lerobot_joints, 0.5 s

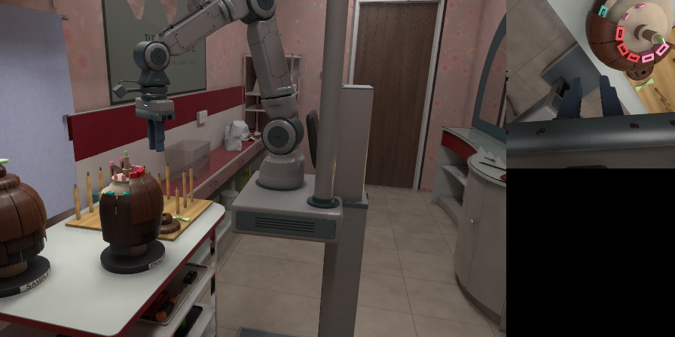R joints 7 10 54 116 -10 59 -5, 358 260 1145, 0 -1 -100, 84 -55 1, 22. Torso joints 597. Base. Camera -76 1142 1355, 19 -94 -27, -98 -20 2
{"j1.pos": 7.3, "j2.pos": 10.0, "j3.pos": 53.7, "j4.pos": 115.7, "j5.pos": -10.2, "j6.pos": 59.2, "j7.pos": -5.4, "grip.pos": 20, "t1.pos": 597.4, "forward.pos": 0.0, "left.pos": 0.0, "turn_left.pos": 0.0}

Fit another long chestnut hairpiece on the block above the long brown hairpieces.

{"j1.pos": 18.0, "j2.pos": 0.0, "j3.pos": 48.4, "j4.pos": 129.9, "j5.pos": -3.1, "j6.pos": 51.4, "j7.pos": -35.1, "grip.pos": 20, "t1.pos": 597.4, "forward.pos": 0.0, "left.pos": 0.0, "turn_left.pos": 0.0}
